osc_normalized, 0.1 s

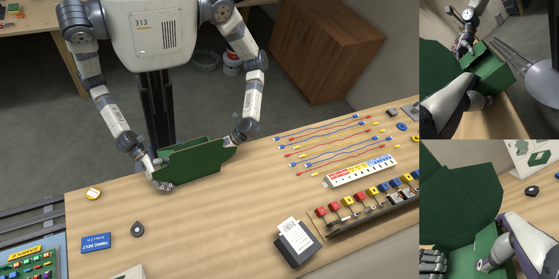R 380 -49 60, 22 86 -46, 93 -33 -18, 96, tips 15 -8 123, 21 106 124, 4 106 125, -13 107 121, -29 105 102. L 338 167 21, 0 -10 -100, 3 99 -10, 3, tips 15 -52 122, 21 -70 124, 4 -70 123, -13 -69 121, -27 -72 109. Base. Camera 874 -139 1002, -52 26 -81, 35 93 7

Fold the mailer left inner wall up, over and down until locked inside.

[0.000, 0.000, 0.000, 0.000, 0.000, 0.000, -1.00, 0.000, 0.000, 0.000, 0.000, 0.000, 0.000, 0.000, 0.000, 0.000, 0.000, 0.000, 0.000, 0.000, 0.000, 0.000, 0.000, 0.000, 0.000, 0.000, 0.000, 0.000, 1.00, 0.000, 0.000, 0.000, 0.000, 0.000, 0.000, 0.000, 0.000, 0.000, 0.000, 0.000, 0.000, 0.000, 0.000, 0.000, 0.000, 0.000, 0.000]
